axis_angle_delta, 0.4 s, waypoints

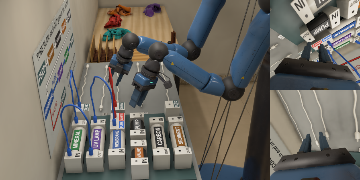R 597 -166 102, 34 -21 -91, -86 32 -40, 29. L 548 112 138, 40 1 -91, 71 62 32, 29. Base. Camera 770 1288 848, -16 -86 -48, -98 20 -3

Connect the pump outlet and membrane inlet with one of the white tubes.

right position: 2.2 -6.5 -1.7; rotation: -0.91 0.20 0.37 24.8
left position: -1.2 -0.5 0.5; rotation: 0.76 0.10 -0.65 19.6
base: 0.0 0.0 0.0
